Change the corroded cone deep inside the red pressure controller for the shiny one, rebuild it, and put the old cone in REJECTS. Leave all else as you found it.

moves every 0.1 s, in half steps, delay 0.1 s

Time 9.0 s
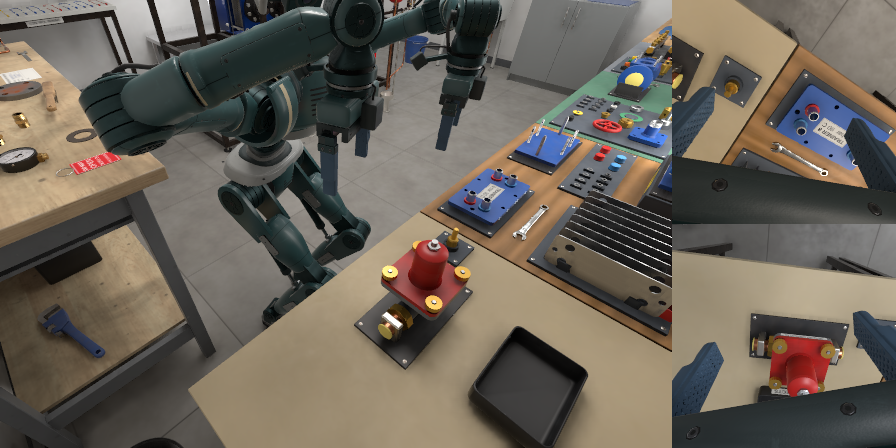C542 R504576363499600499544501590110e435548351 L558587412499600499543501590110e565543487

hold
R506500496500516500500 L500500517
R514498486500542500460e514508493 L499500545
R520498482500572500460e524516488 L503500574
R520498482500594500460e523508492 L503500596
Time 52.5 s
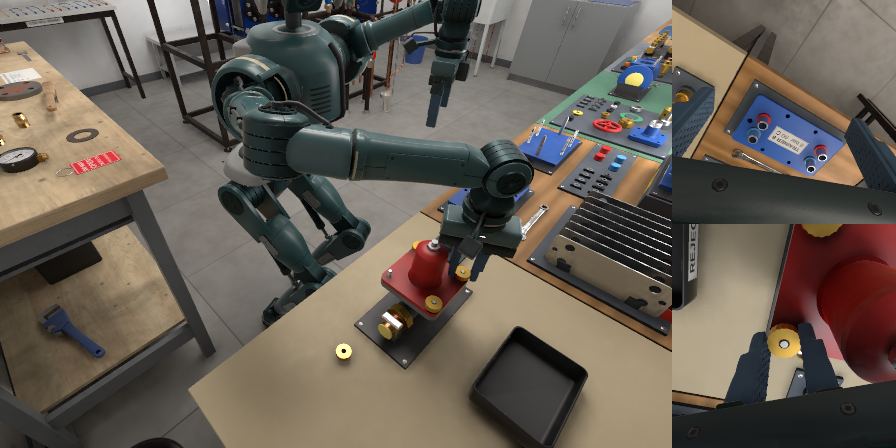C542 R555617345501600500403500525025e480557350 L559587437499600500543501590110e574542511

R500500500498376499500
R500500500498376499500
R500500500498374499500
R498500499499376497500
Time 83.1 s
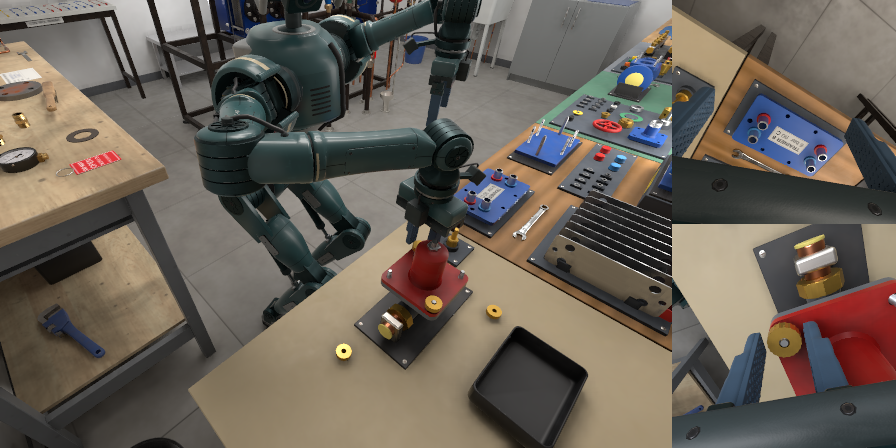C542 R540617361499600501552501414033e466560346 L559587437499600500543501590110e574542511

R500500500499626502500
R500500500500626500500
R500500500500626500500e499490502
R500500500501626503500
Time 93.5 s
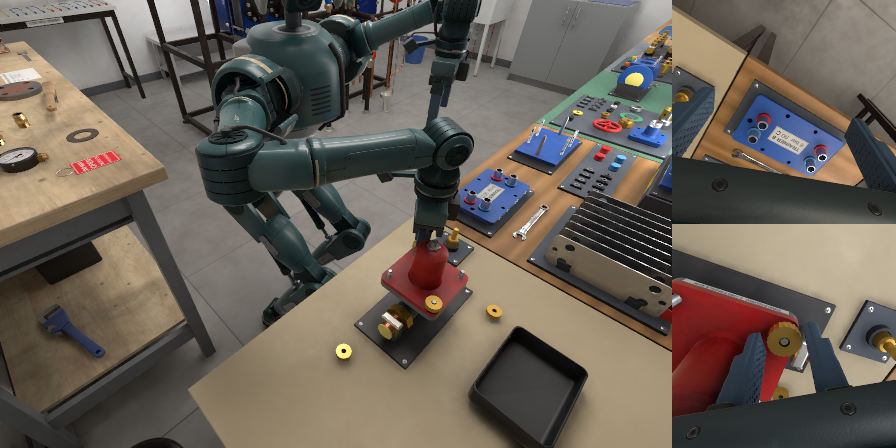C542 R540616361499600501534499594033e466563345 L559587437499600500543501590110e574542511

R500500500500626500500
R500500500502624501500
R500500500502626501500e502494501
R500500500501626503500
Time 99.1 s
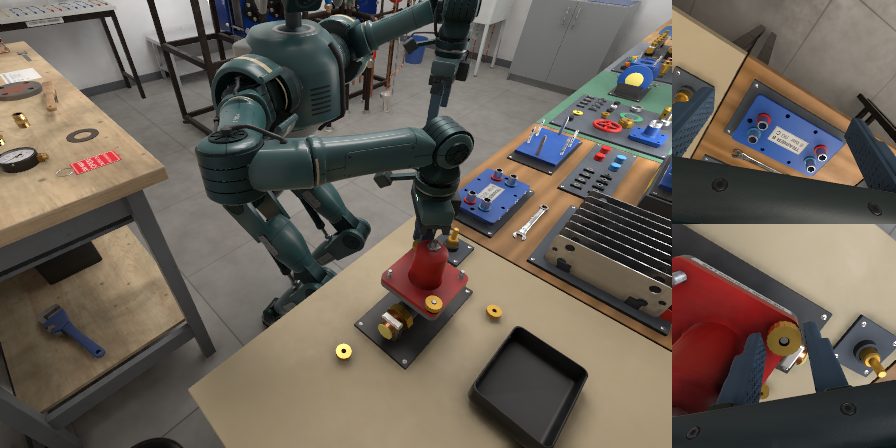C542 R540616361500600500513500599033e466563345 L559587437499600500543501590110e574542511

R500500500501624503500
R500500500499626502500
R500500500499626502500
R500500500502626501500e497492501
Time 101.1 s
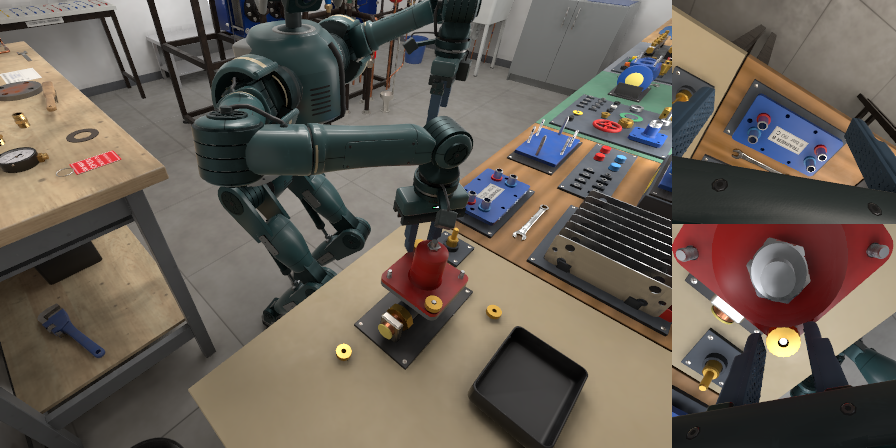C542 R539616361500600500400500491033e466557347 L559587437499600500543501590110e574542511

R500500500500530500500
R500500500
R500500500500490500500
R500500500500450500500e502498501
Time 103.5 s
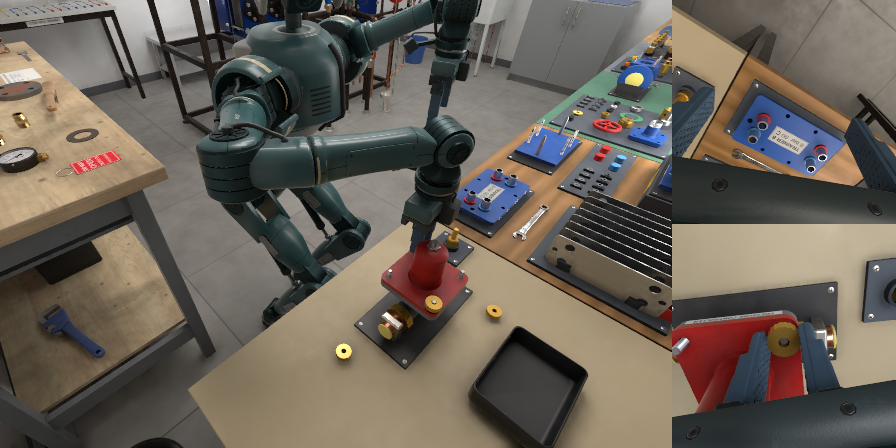C542 R540616361499600500555501584026e467563346 L559587437499600500543501590110e574543511

R500492500501382496500
R500490500501426498500
R500496500500470500500
hold
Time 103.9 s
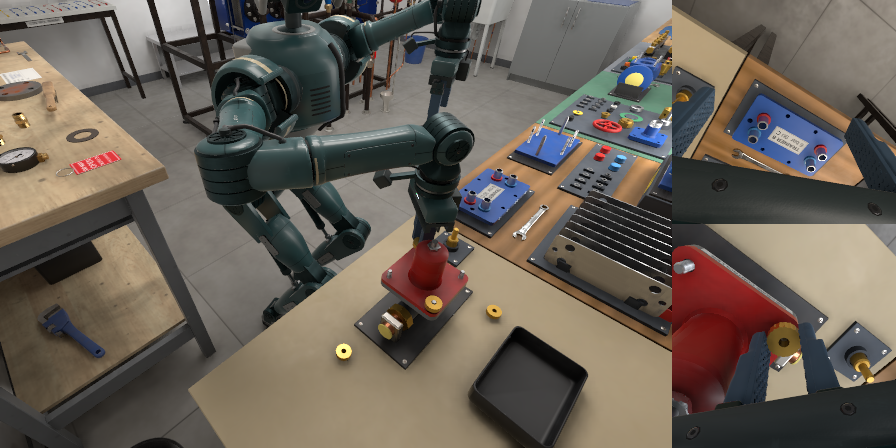C542 R539614361500600500491499600026e466563345 L559587437499600500543501590110e574542511

hold
R500480500500528500500
R504460500500558500500e505478504
R522456500500584500500e520472508
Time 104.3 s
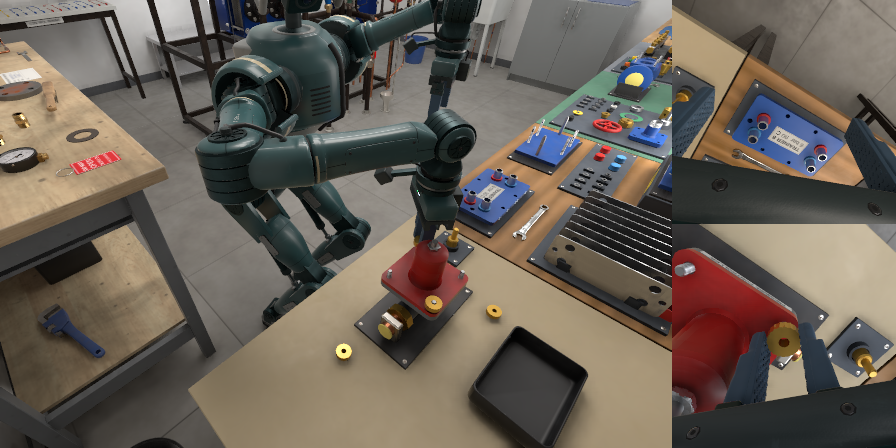C542 R540612361500600500503500600026e466563346 L559587437499600500543501590110e574542511

R539468500501598503500e536474512
R551490501501606503500
R558508501500608500500
R558524501500608500500
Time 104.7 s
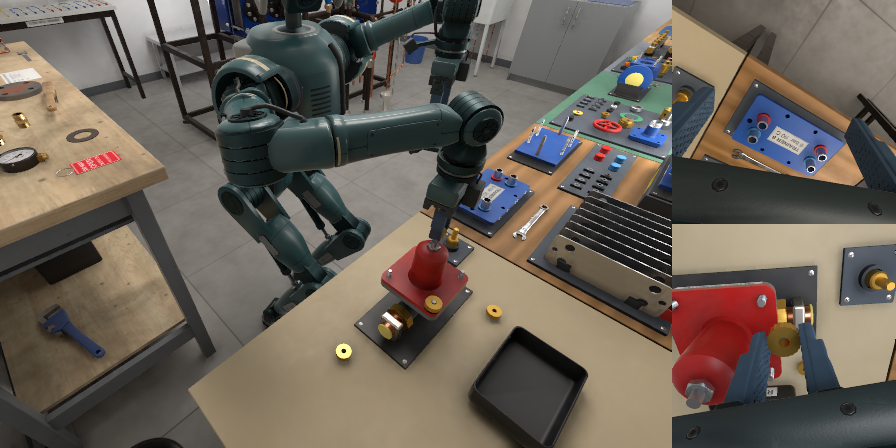C542 R548607361499600501567500574026e473558348 L559587437499600500543501590110e574543511

R556528501500608500500
R553532502500608500500e551500518
R553534502500606500500e550500520
R551536501500608500500e549502522
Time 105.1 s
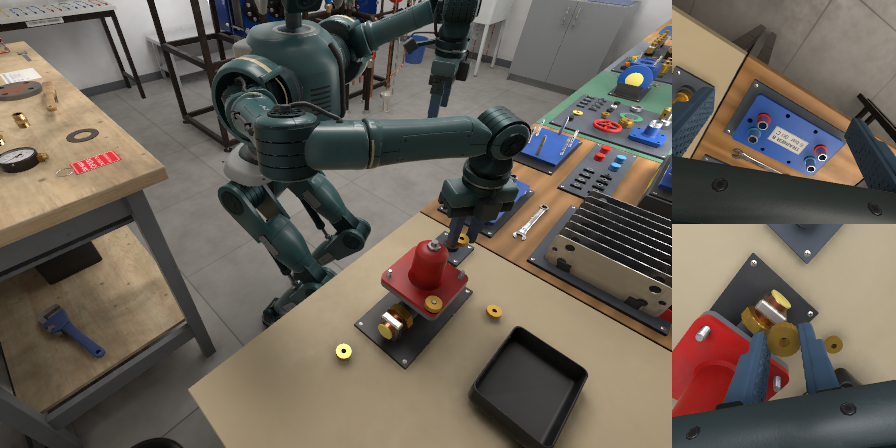C542 R560613361499600501600501506025e484558351 L559587437499600500543501590110e574542511

R549536500500608500500
R549538502500608500500
R547540501499608502500
R545542501499606502500
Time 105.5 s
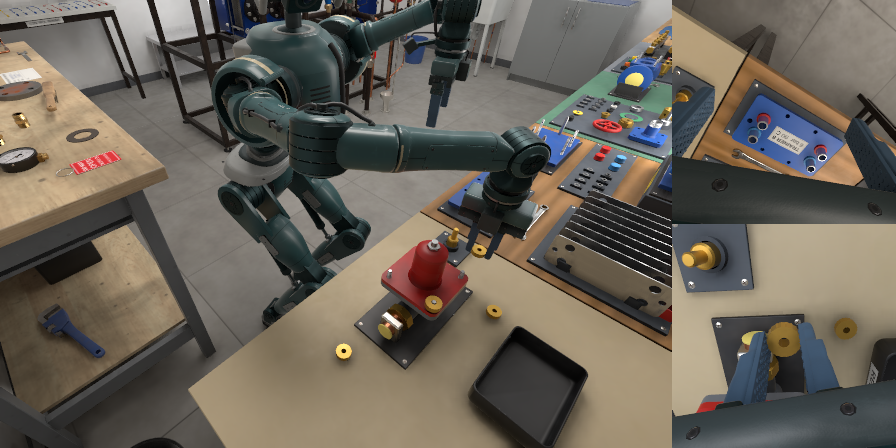C542 R570621361499600501576501434025e494560356 L559587437499600500543501590110e574542511

R543544500500606500500
R539550500500596500500
R534554501498580499500
R525558501498548499500
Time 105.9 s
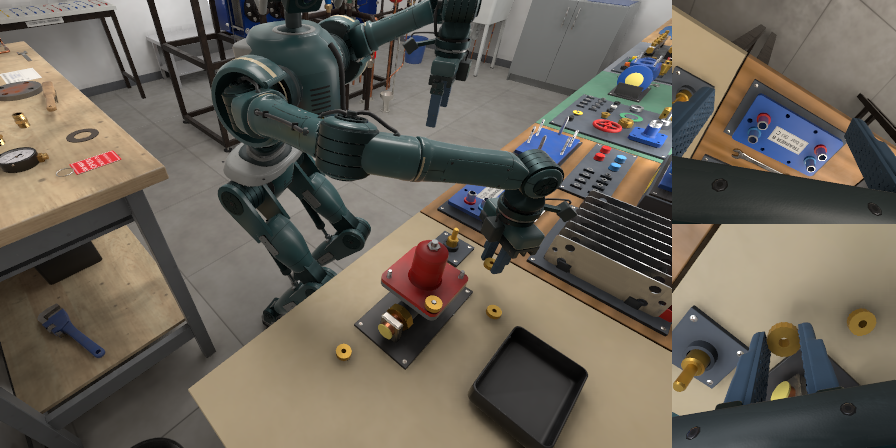C542 R579631361499600501514501401025e504565362 L559587437499600500543501590110e574542511

R516558502
R506546500
R502528501
R500512500
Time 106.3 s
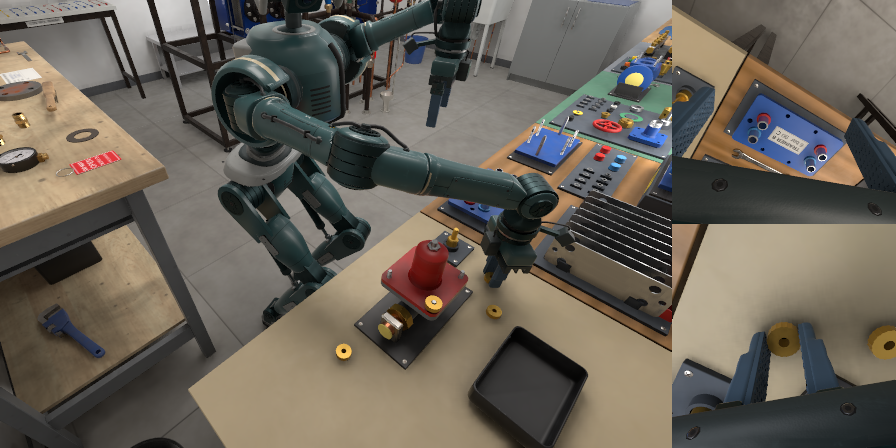C542 R582641362500600500500500400025e508571365 L559587437499600500543501590110e574542511

hold
hold
R498508499502500501513
hold
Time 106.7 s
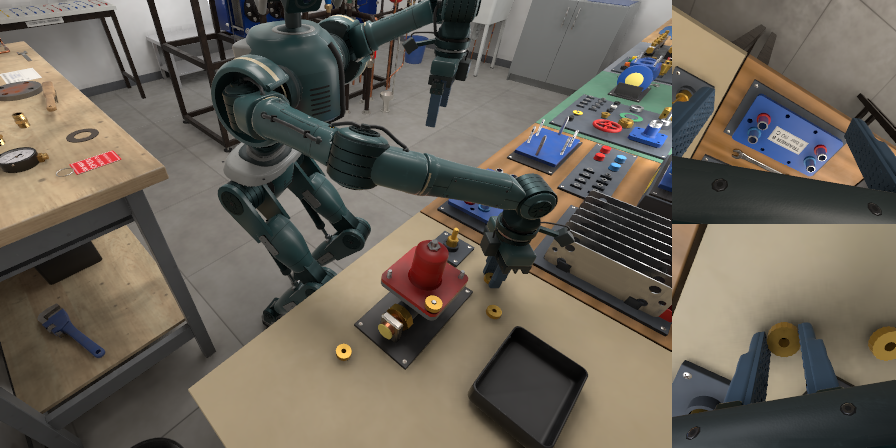C542 R582641362500600500500500400025e509571365 L559587437499600499543501590110e574542511

R500508500
hold
R500494500500504500500
R499474497500528500500
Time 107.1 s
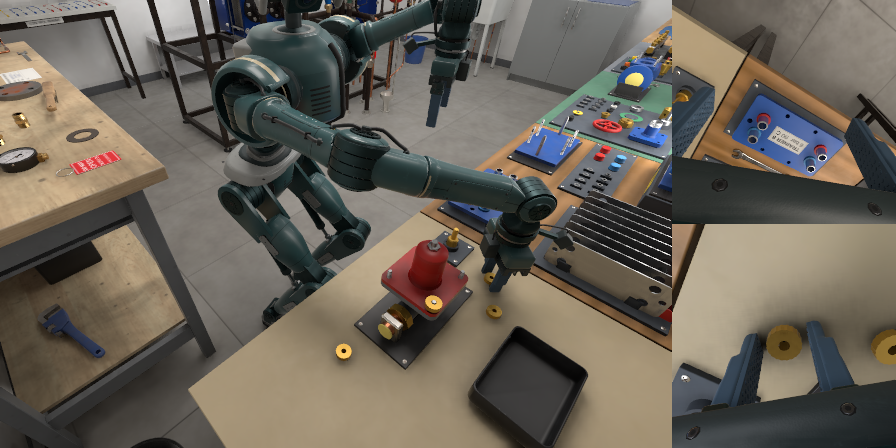C542 R582642362499600501499501400038e509572365 L559587437499600500543501590110e574542511

R499448497500556500495e496464499
R492426493500582500500
R484416487499598502500
R474416479499606502500
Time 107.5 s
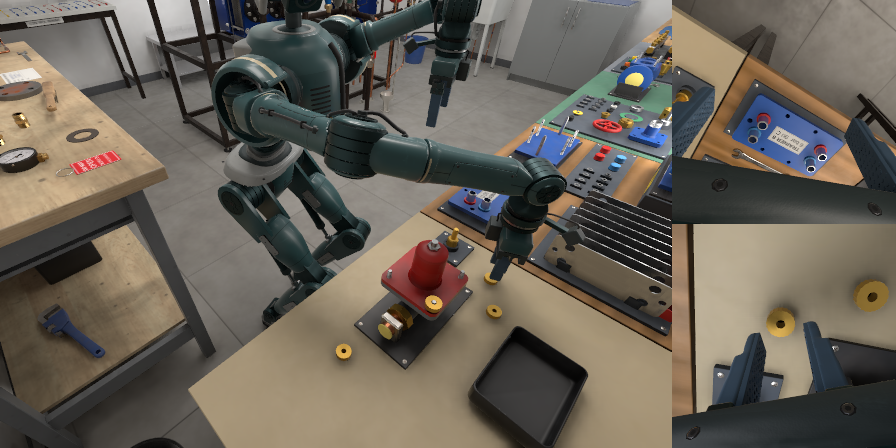C542 R581631361500600500457500410033e507566364 L559587437499600499543501590110e574542511

R466416471502608501500
R458424466502606501500
R451430461501608503500
R447436460499608502500e451456483
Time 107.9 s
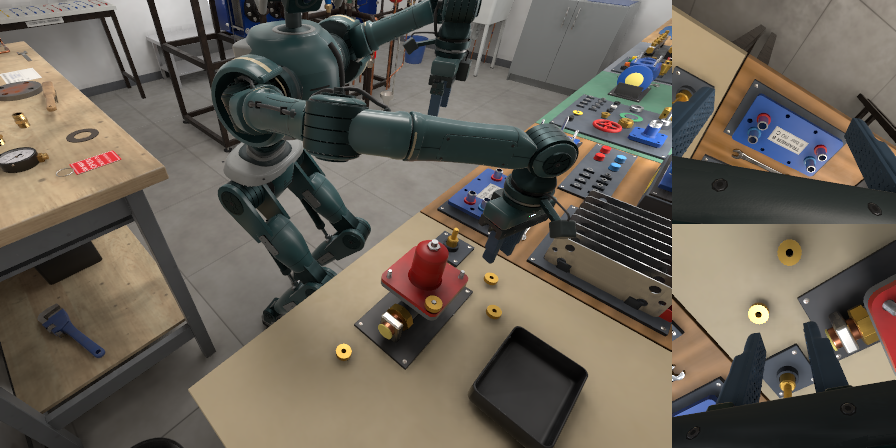C542 R573614354500600501406500466033e500556360 L559587437499600500543501590110e574542511

R444440456499608502500e448458484
R441442453500608500500e446464483
R439448452502606501500
R438454450502608501500
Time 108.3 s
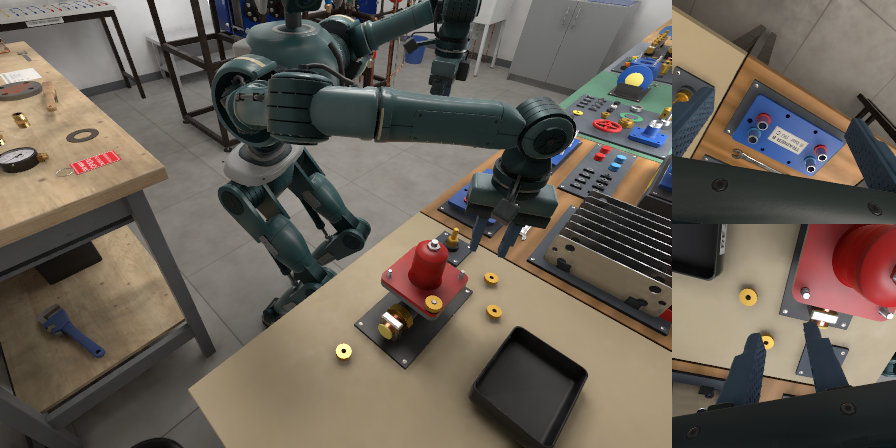C542 R561602345500600500409500541033e488548357 L559587437499600500543501590110e574542511

R435460448501608503500
R431476447499608502500
R433496447499602502500
R442534456500584500500e451522476
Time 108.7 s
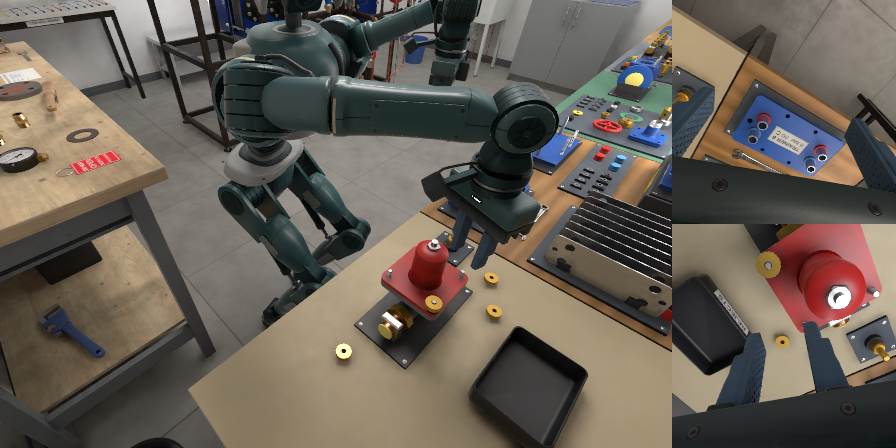C542 R547595335500600500464500593033e476544353 L559587437499600499543501590110e574542511

R457564468502562501500e461534478
R476570484502534501500
R490558494
R498532499
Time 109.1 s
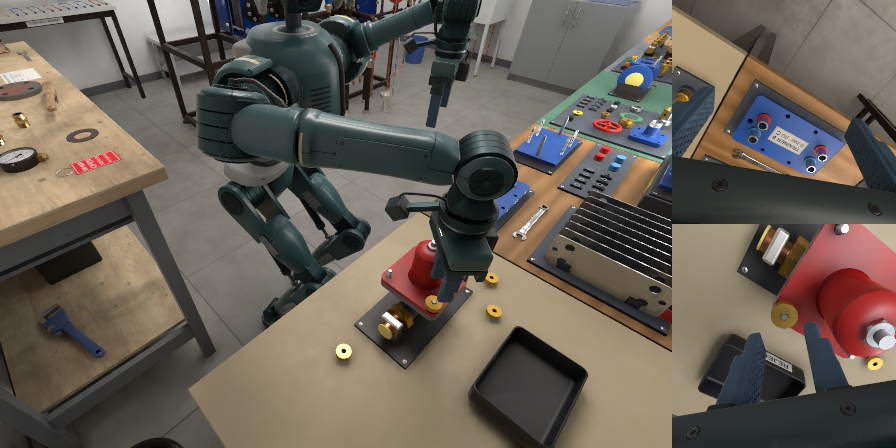C542 R539606329500600501501499600033e468550349 L559587437499600500543501590110e574543511

R500514500
hold
hold
R499514502498500499500
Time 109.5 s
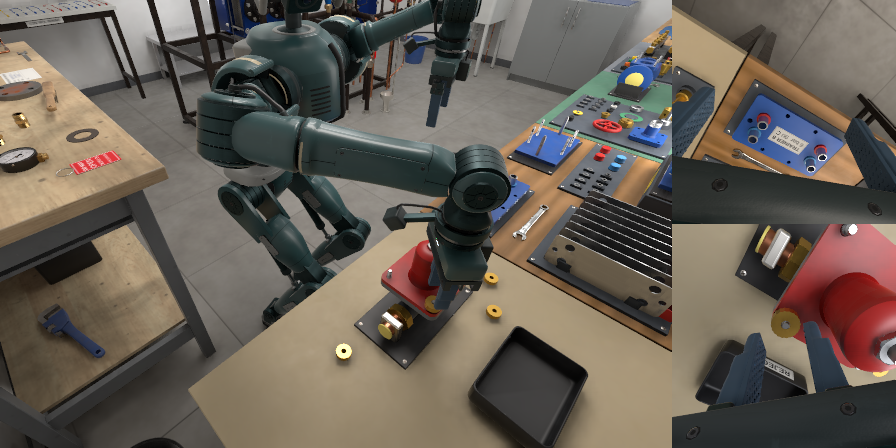C542 R539609329500600501501499600033e467551349 L559587437499600499543501590110e574543511

R499528504
R499536504
R500532500e498522493
R500520500e498520493
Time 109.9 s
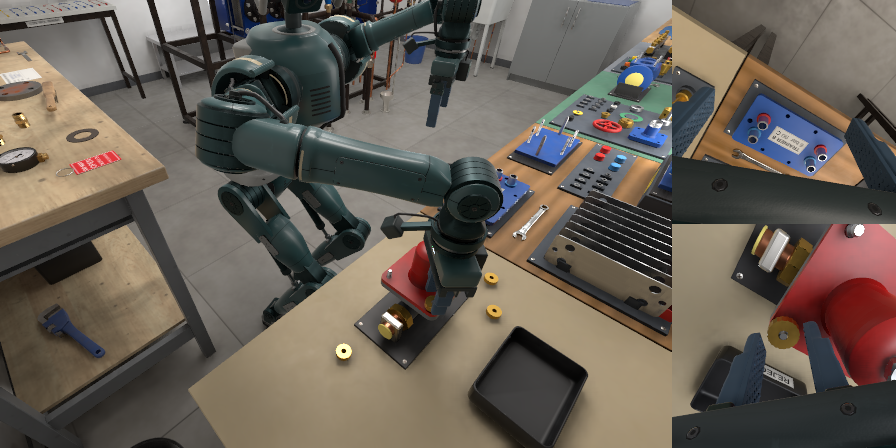C542 R539615329500600500501500600033e467553348 L559587437499600500543501590110e574543511

R500510500500500500467
hold
R500502500
hold
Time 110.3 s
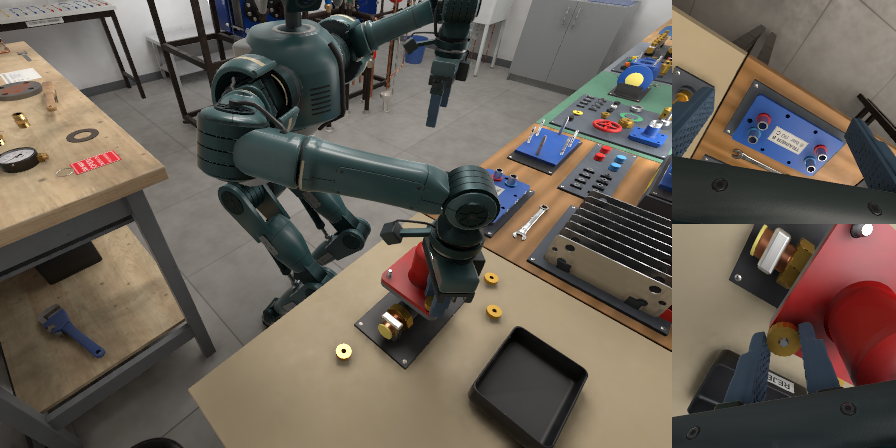C542 R539617329500600500501500600026e467555347 L559587437499600500543501590110e574542511

R500500500500492500500
R500500500498452499500
R500500500498410499500
R500500500498386499500
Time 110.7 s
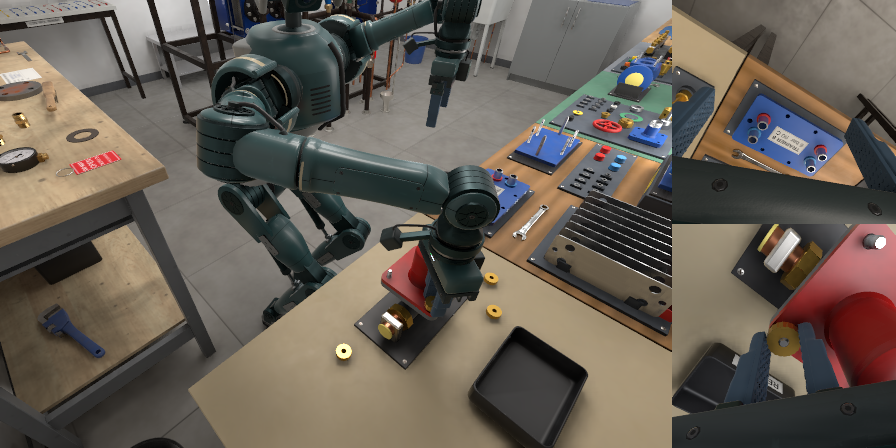C542 R539617329500600500479500598025e467556347 L559587437499600500543501590110e574542511

R500500500497382501500
R500500500497382501500
R500500500498380499500e498502499
R500500500498380499500
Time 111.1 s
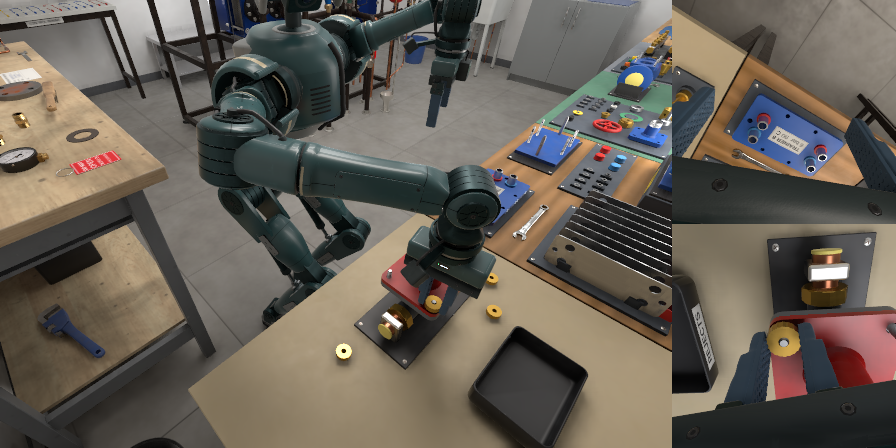C542 R539617329500600500413500550025e467558346 L559587437499600500543501590110e574542511

R500500500498382499500
R500500500498380499500
R500500500498380499500
R500500500498380499500e498502499
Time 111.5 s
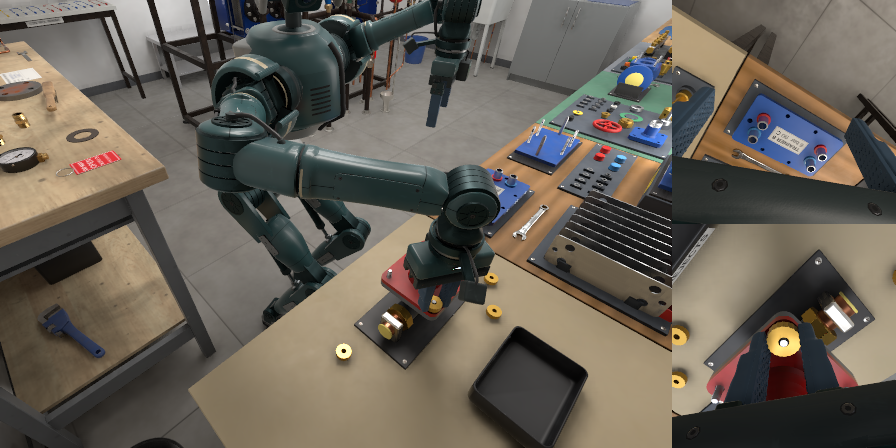C542 R539617329500600500406500467025e466559346 L559587437499600500543501590110e574542511

R500500500498380499500
R502500501500380500500
R502500501500382500500
R502500501498382499500e500500500
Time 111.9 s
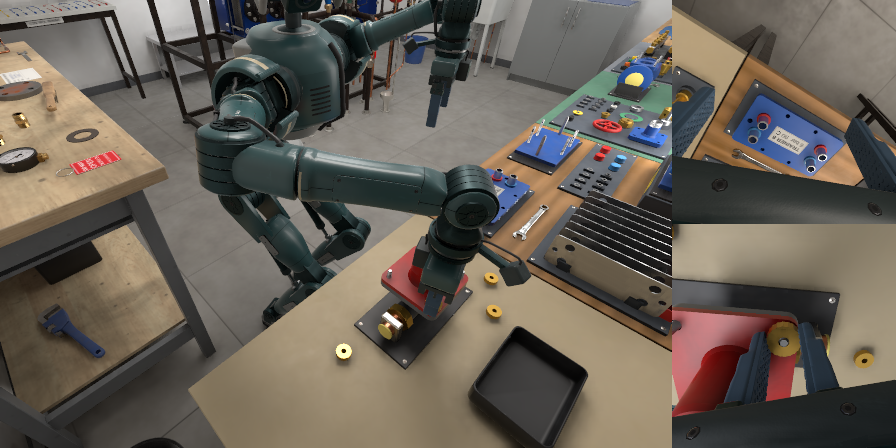C542 R539617329500600500473500404025e466560346 L559587437499600500543501590110e574542511

R502500501498380499500
R502500501497382501500
R502500501497382501500
R502500501498380499500
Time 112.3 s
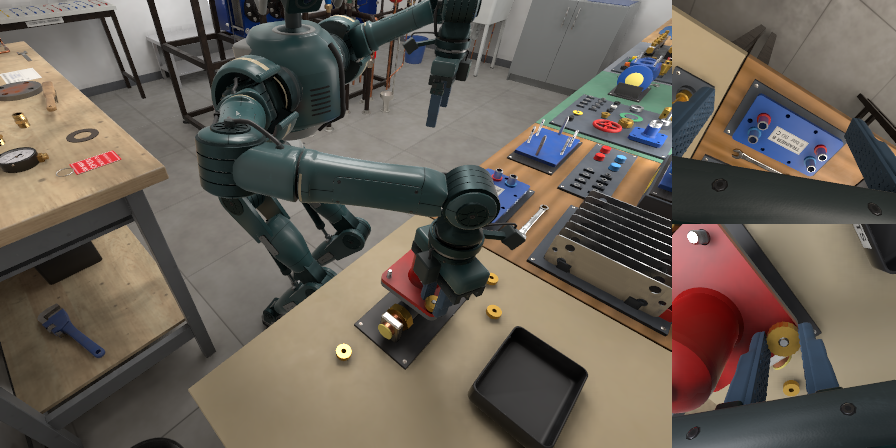C542 R539617329500600500545500411025e466561346 L559587437499600500543501590110e574542511

R502500501498380499500e498502499
R502500501498380499500
R502500501498380499500
R502500501500380500500
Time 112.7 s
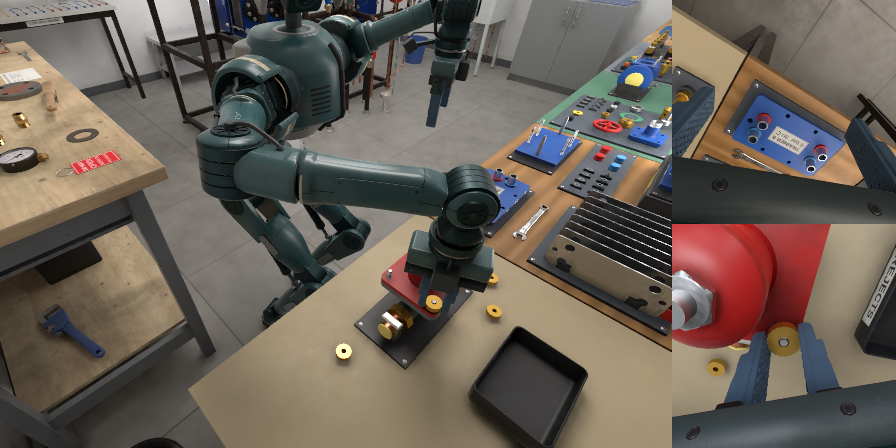C542 R539617329500600499597500476025e466561346 L559587437499600500543501590110e574542511

R502500501500382500500e500500500
R502500501500380500500
R502500501500382500500
R500500500498380499500
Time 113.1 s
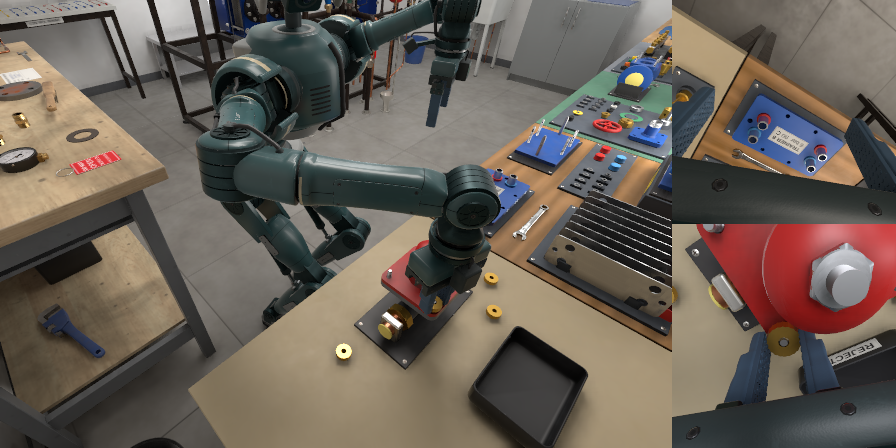C542 R539617329500600500582500557025e466562346 L559587437499600500543501590110e574542511

R500500500498388499500
R500500500498428499500
hold
hold
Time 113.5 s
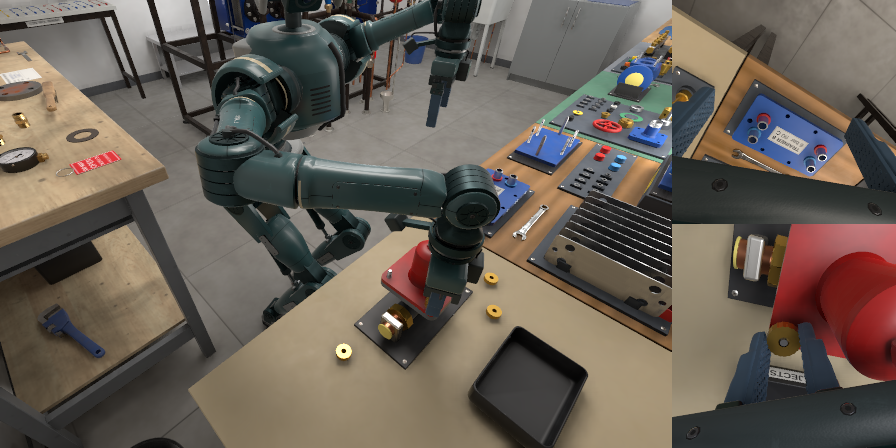C542 R539617329500600500532500595025e466564345 L559587437499600500543501590110e574542511

hold
R500500500499500502510
R500500500499500502508
hold
hold
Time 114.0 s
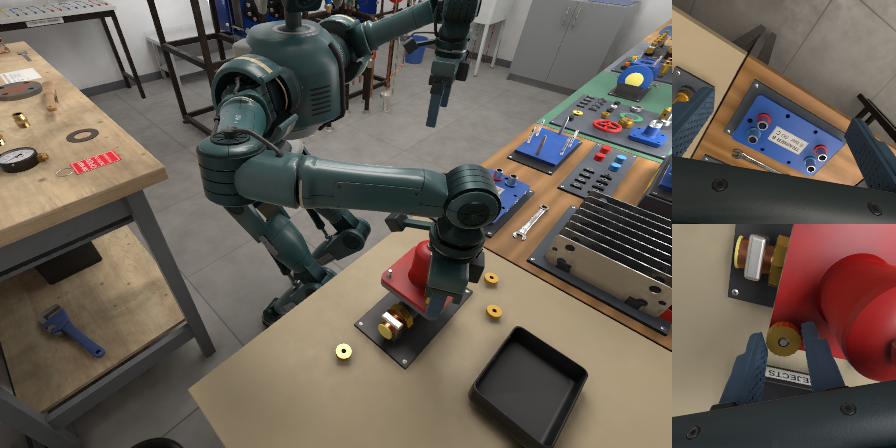C542 R539617329500600500532500595033e466564345 L559587437499600500543501590110e574542511

R500500500500528500500e495492502
R500498500501574498500
R500496500501610498500
R500498500500624500500
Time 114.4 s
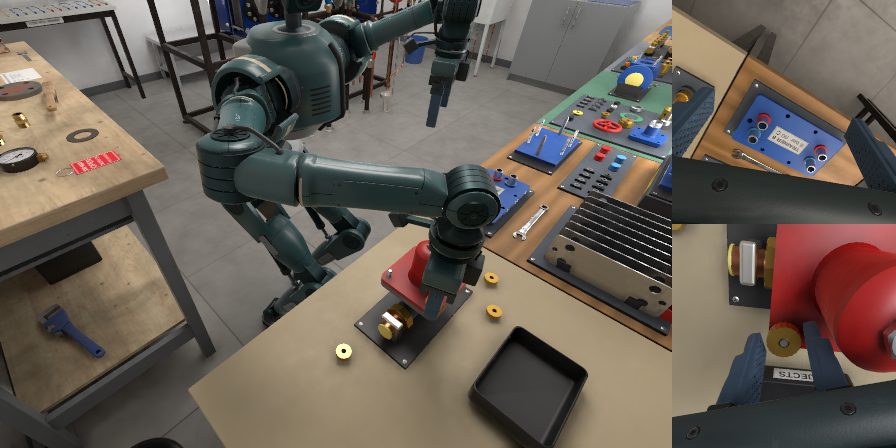C542 R539617329500600500553500585033e466563345 L559587437499600500543501590110e574542511

R500500500500624500500e499492502
R500500500501624498500
R500500500501626498500
R500500500503626499500
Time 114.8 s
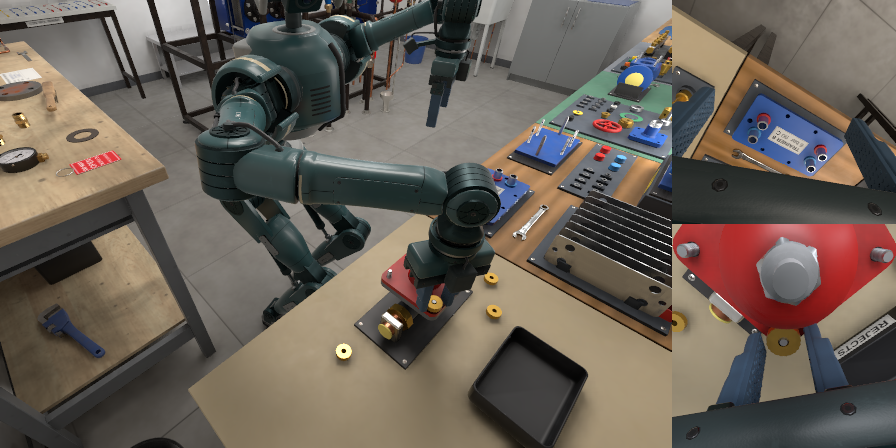C542 R539616329500600499599500513033e466562346 L559587437499600500543501590110e574542511

R500500500502626501500e504494501
R500500500502626501500
R500500500501626498500
R498500499501626498500
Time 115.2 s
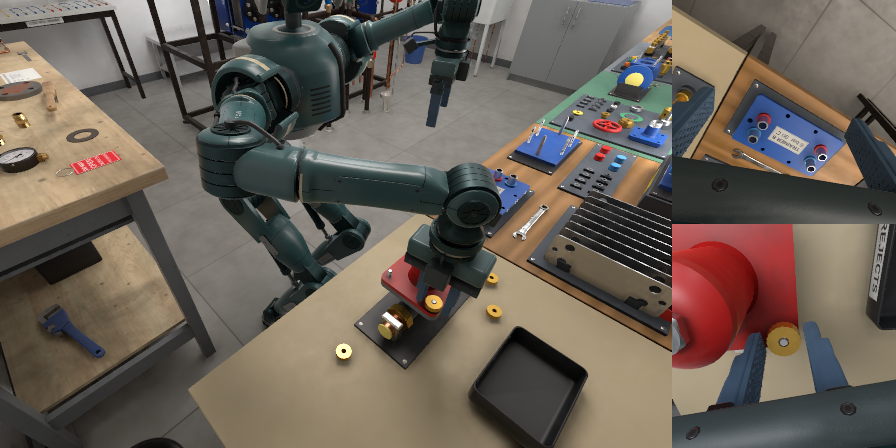C542 R539616329500600500571500430033e466561346 L559587437499600500543501590110e574542511

R498500499500626500500e499490502
R500500500502624501500
R502500501501626498500
R500500500501626498500
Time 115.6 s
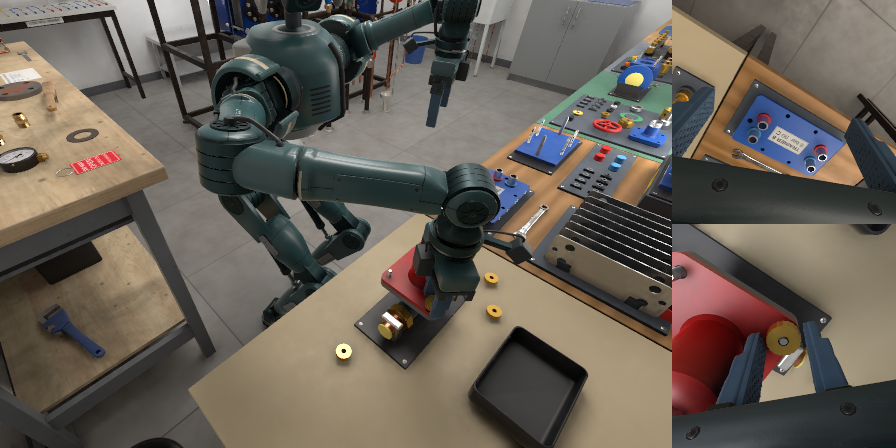C542 R539616329500600500490500401033e466560346 L559587437499600500543501590110e574542511

R500500500500626500500e501492503
R500500500502626501500
R500500500502626501500
R500500500500626500500
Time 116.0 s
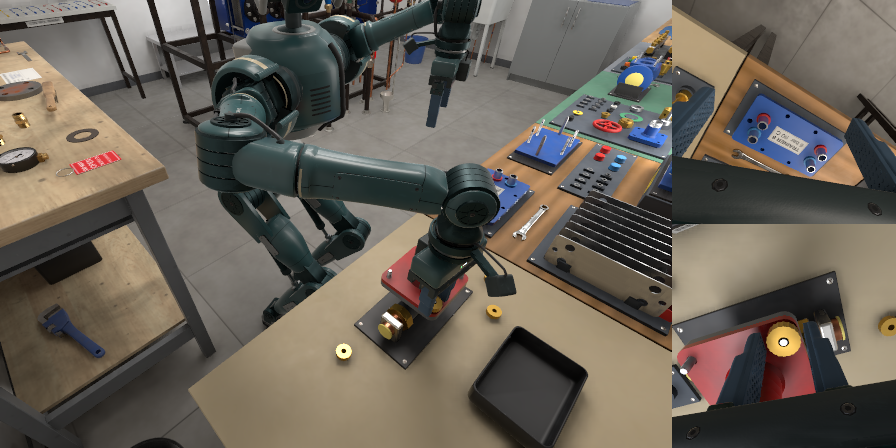C542 R539616329500600500416500446033e466559346 L559587437499600500543501590110e574543511

R500500500500626500500e499492502
R500500500501626498500
R500500500501598498467
R499500502500550500500
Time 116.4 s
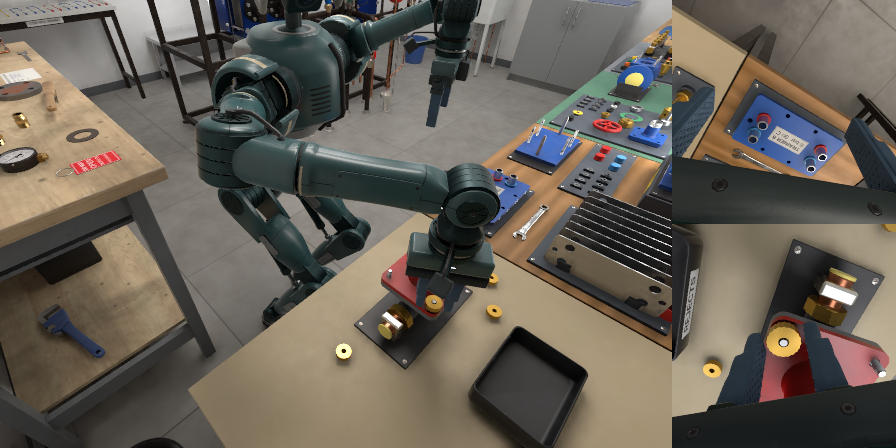C542 R539616329500600499406500533033e466558346 L559587437499600499543501590110e574542511

hold
R500500500502502501500
hold
hold
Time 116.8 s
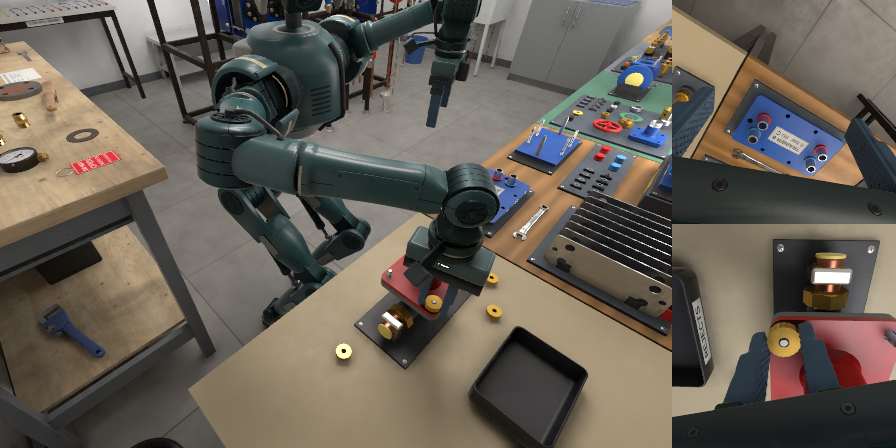C542 R539616329500600500415500553026e466558346 L559587437499600500543501590110e574542511

R500500500500472500500
R500500500499424502500e502498501
R500500500497388501500
R500498500497376501500
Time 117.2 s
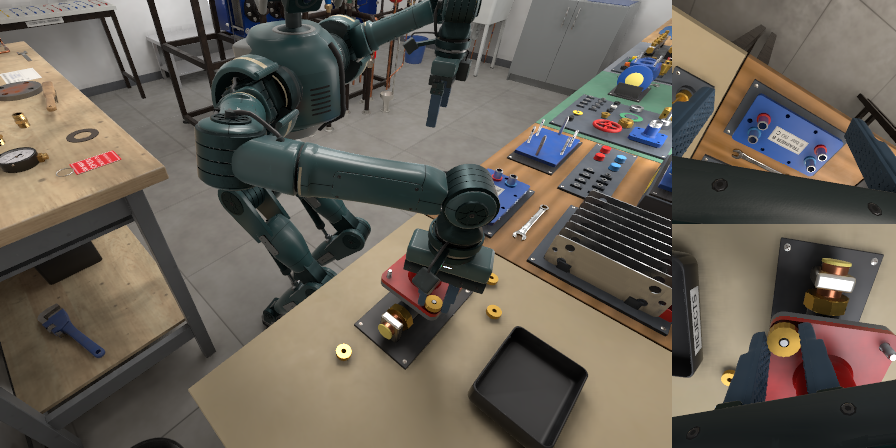C542 R539616329500600500405500532026e466558346 L559587437499600500543501590110e574542511

R499498502500376500500
R499500502500374500500e500502500
R499500502499374502500
R500500500497374501500
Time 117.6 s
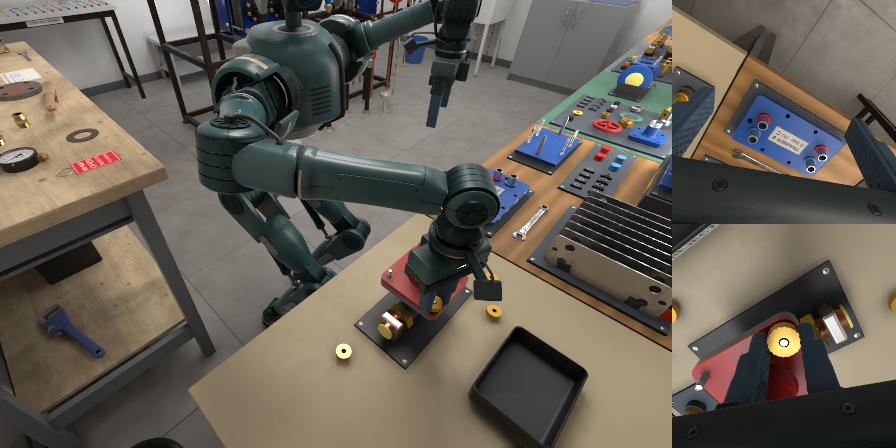C542 R539616329500600500415500447026e466559346 L559587437499600500543501590110e574542511

R500500500497374501500
R500498500497374501500
R500498500497374501500e500500500
R500498500497374501500
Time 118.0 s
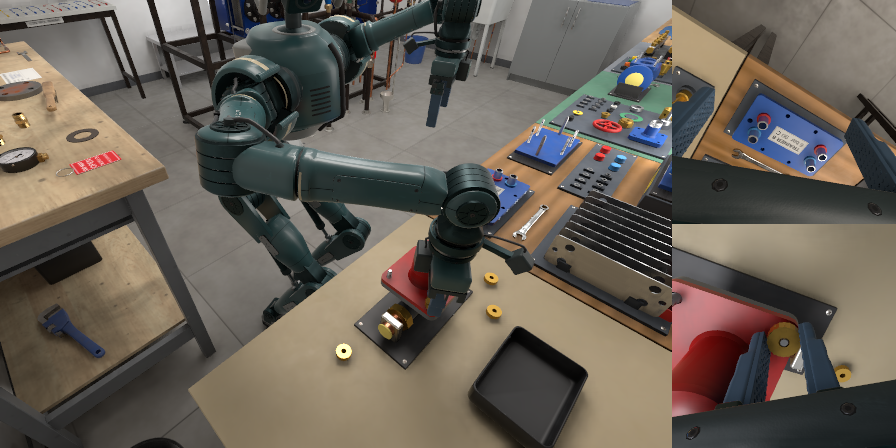C542 R539616329500600500489500401026e466561346 L559587437499600500543501590110e574543511

R500498500497376501500
R500498500498376499500
R500498500498374499500
R500498500498374499500e498502499
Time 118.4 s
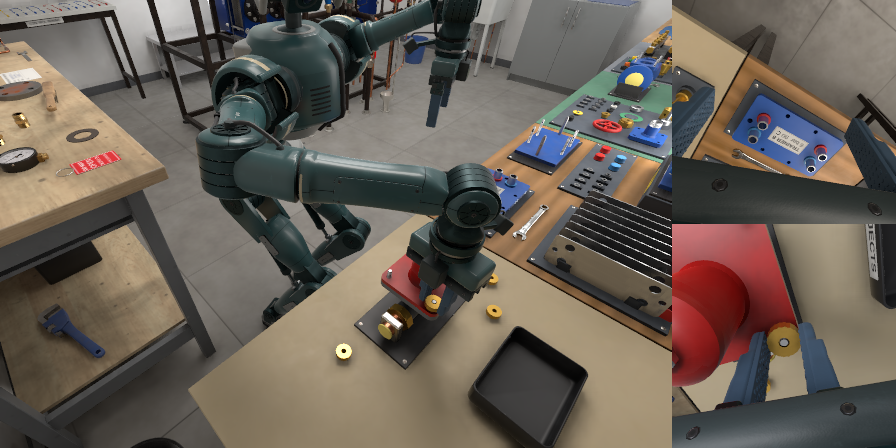C542 R539616329500600500571500430026e466561346 L559587437499600500543501590110e574542511

R500498500498374499500
R500498500498376499500
R500498500498376499500e498502499
R500498500498374499500
